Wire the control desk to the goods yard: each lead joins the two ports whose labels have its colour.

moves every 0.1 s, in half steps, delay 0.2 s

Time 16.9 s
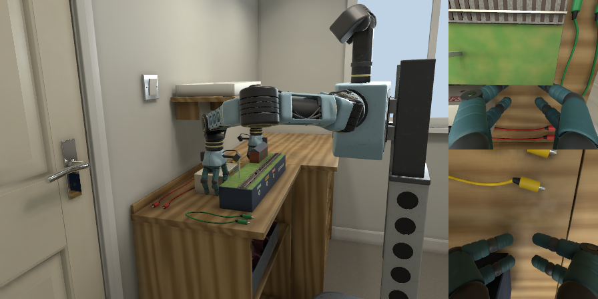C512 R534598630500600500537500593023t519480609i519519609m481520609r481481609e609540646 L489589516499600500463500407040t518528631i519472631m481472631r481528631e519517448

R559498479500496502500 L572498474500498500500
R565498478500494502500 L578498473500498500500
R561498478 L574498474500498500500i500498500
R553500480r500499500 L565498478500498500500t501499500e518504476
R540500484 L552498482e515502481
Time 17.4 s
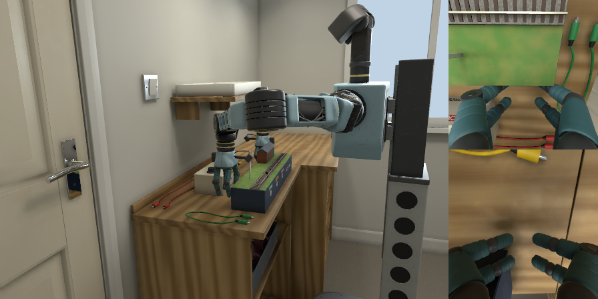C512 R542598628500600500537500593023t519480609i519519609m481520609r481480609e616540648 L498589513500600500464500407040t518529631i519473631m481472631r481528631e523518441

R530500488 L538498487e510498488
R523498492500496502500 L527498493t500499500
R513498495 L518498497
R500498500 L504498501
R489498504500496502500 L491498506i500498500
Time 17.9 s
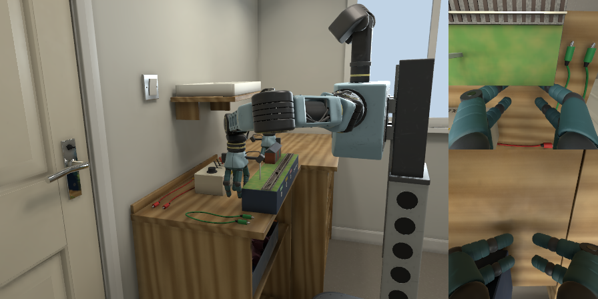C512 R548598625501600500536500593023t519480609i519519609m481520609r481480609e622539650 L506589509500600500466500406040t519528631i519472631m481472631r481528631e527518436

R487498505
L491498506
Li500501500
hold
Lt500501500
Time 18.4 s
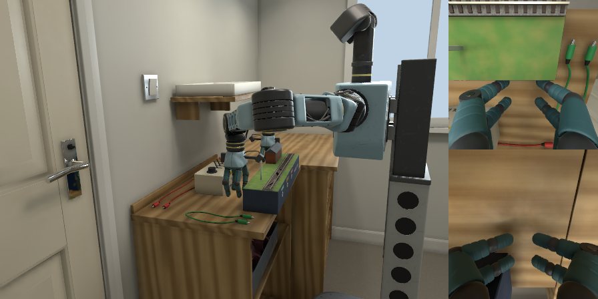C512 R547598626500600500535500594023t519480609i519519609m481520609r481479609e620539649 L506589510500600500465500406040t519528631i519471631m481472631r481528631e526518438

hold
R492498501500490502500 L485496505t500495500i500505500m500505500r500495500
R474496503500474502500 L454490517500498500500t500495500
R452492505501454504500 L416484532t500499500i500501500m500502500r500498500
R434490504501438504500 L384480544500496500500t500492498i500512497m500512497r500488497
R424488506501426504500 L364476556500496500500t500499500i500501500m500501500r500499500
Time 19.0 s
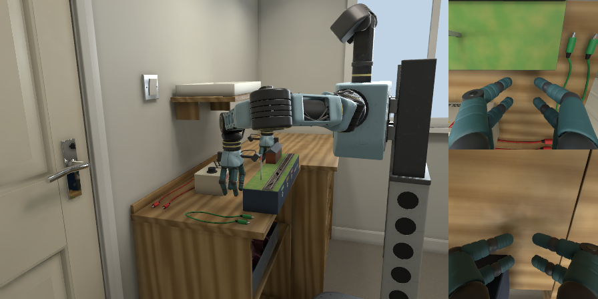C512 R545598626499600500527500596023t519480609i519519609m481520609r481479609e619539649 L502588512500600500466500406032t519524631i519475631m481476631r481524631e525517439

R418486505501422506500 L355476562500496500500
R416486506501418506500 L352476567500496500500e455488627
R414484506500416508500 L350478569500494502500
R416484506499416506500 L363486575
R418484507497420507500 L388498584501496504500
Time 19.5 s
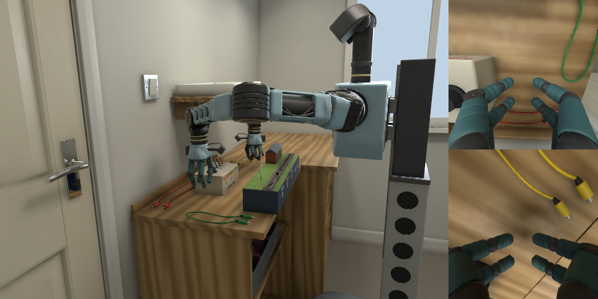C512 R530596627497600499482500598023t519480609i519519609m481520609r481479609e607539645 L477585522502600499468500405029t519523631i519477631m481478631r481522631e515515458

R422484507497424507500 L433518596
R426486508497428507500 L482536607501502506500
R441492509499438506500 L518544606501506506500
R461502511499454504500 L538544595501508504500
R480508512501470504500 L538534570
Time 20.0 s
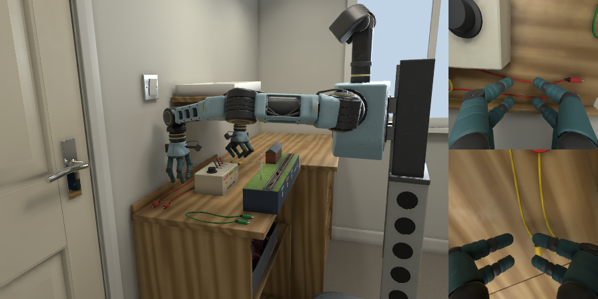C512 R512593629495600494430501571023t519480609i519519609m481520609r481479609e593537637 L457587541502600499470500405030t519523631i519477631m481477631r481523631e511519487

R494512513500484502500 L528520541502504502500
R504512509
R505508505
hold
hold
